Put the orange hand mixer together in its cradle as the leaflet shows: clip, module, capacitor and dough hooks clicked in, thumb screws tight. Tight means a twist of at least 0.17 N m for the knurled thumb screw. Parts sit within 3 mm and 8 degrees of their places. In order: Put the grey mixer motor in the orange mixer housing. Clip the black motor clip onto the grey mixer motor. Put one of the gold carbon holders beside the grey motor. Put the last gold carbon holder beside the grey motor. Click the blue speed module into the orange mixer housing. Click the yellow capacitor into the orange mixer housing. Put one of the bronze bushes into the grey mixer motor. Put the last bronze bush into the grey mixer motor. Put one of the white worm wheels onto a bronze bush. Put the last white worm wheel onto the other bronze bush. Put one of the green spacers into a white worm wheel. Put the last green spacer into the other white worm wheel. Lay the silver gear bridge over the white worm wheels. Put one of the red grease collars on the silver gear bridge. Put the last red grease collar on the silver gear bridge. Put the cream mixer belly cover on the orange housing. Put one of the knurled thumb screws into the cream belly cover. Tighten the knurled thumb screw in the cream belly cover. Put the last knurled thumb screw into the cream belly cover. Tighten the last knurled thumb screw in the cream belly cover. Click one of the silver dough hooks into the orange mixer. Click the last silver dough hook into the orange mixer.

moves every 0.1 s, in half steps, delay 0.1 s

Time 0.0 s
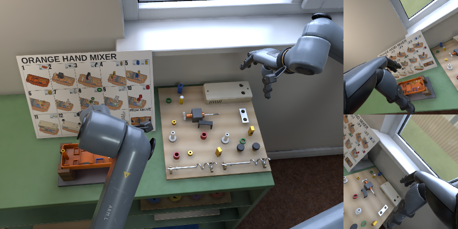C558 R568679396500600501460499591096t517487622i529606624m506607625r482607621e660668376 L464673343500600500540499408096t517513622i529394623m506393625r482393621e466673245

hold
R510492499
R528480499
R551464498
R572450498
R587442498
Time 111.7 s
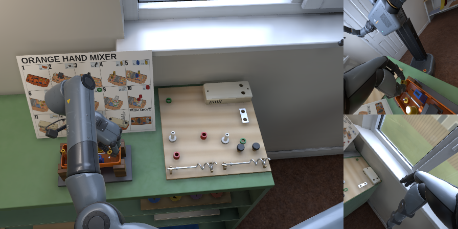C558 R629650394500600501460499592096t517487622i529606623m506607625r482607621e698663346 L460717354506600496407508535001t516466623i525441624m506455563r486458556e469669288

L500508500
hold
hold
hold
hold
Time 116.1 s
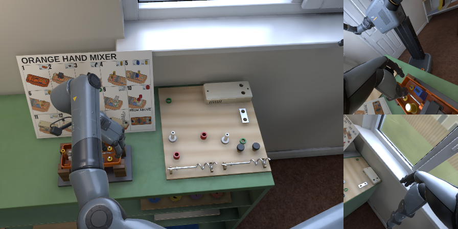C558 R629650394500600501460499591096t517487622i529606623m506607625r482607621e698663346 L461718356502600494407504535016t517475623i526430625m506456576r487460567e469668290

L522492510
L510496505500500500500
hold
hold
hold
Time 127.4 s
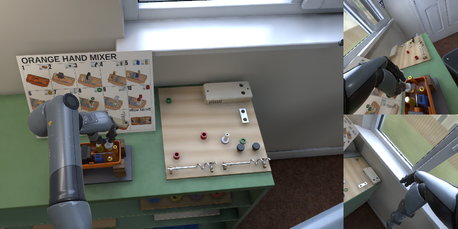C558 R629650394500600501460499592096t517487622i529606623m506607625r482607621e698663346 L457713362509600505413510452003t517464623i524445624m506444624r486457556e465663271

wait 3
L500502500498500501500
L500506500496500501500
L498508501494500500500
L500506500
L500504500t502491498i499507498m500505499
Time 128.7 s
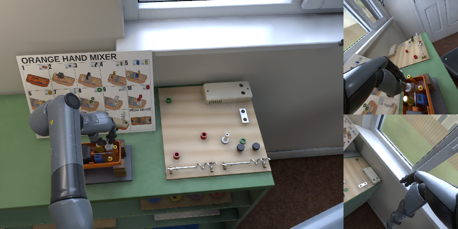C558 R629650394500600501460499592096t517487622i529606623m506607625r482607621e698663346 L457716362509600502413508452003t517465623i524446625m506445624r486457556e465664272

L500504500
L500508500
L500510500
L500510500
L500508500
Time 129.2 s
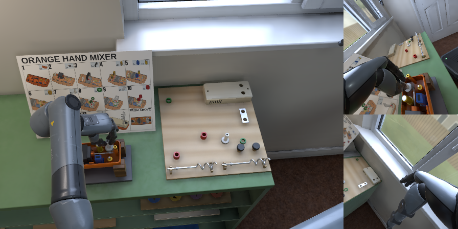C558 R629650394500600501460499592096t517487622i529606623m506607625r482607621e698663346 L457717362509600502413508452003t517465623i524446625m506445624r486457556e465664272

hold
hold
Lt500490497m500504498
hold
hold
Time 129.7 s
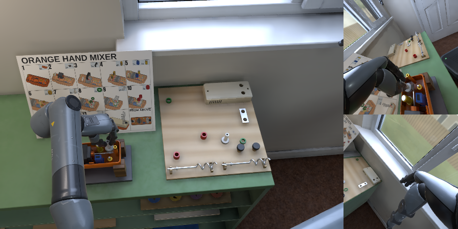C558 R629650394500600501460499592096t517487622i529606623m506607625r482607621e698663346 L457718362509600502413508452003t517465623i524446625m506445624r486457556e465665273

Lt500495499i500503499m500502499
Lt501500500i500499500m500501500
Lt500501500m500499500
Lt500502500i500498500m500498500
Lt500502500i500498500m500497500
Lt500503500i500497500m500497500
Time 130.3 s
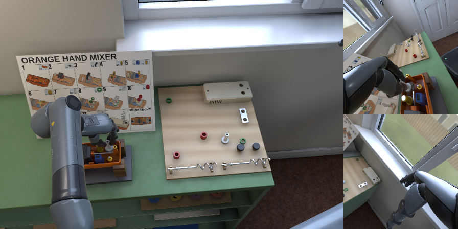C558 R629650394500600501460499592096t517487622i529606623m506607625r482607621e698663346 L457718362509600502413508452006t517467624i524444625m506444624r486457556e465665272

Lt500507500i501490500m500491500r500501504
Lt500505500i501491500r500503506
Lt500502500i501494500r500503507
Lr500501505
L502488499r500500504
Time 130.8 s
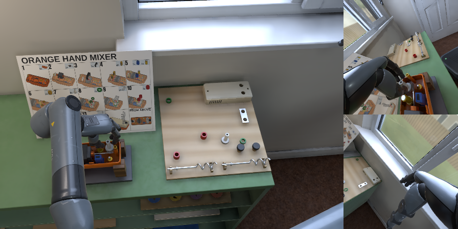C558 R629650394500600501460499592096t517487622i529606623m506607625r482607621e698663346 L457718362509600502413508452022t517473624i525434625m506434625r487460562e465665273

L504470499
L523466499r500500502
L554482498500498503500
L582498500500496503500
L599506501500494500500e501480465
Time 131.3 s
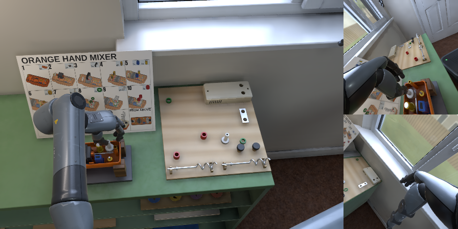C558 R629650394500600501460499592096t517487622i529606623m506607625r482607621e698663346 L463713362508600502413508451022t517472624i525434625m506434625r487460566e465662269

L605510498500494500500
L608512498500496500500
L608512501502496499500
L609512505502494499500
L609512508500494500500
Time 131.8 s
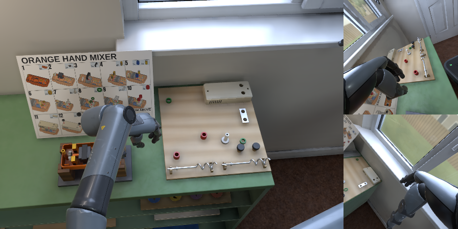C558 R629650394500600501460499592096t517487622i529606623m506607625r482607621e698663346 L490716362507600502415507447022t517472624i525434625m506434625r487460567e465659263

L608512511501496502500e500502521
L608512517503496500500e501502531
L605512522503494500500e503508546
L605514528500494500500e505512557
L603514535500494500500
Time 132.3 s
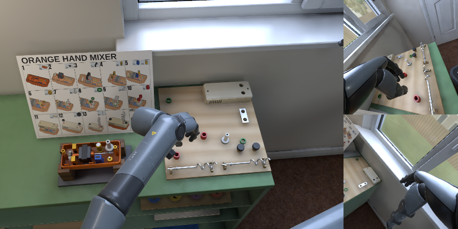C558 R629650394500600501460499592096t517487622i529606623m506607625r482607621e698663346 L519719366505600503418506443022t517472624i525434625m506434625r487460567e465660270

L599514540503496500500
L596512543503496500500
L587514541501494502500
L574516536
L556518528503496500500e524512551
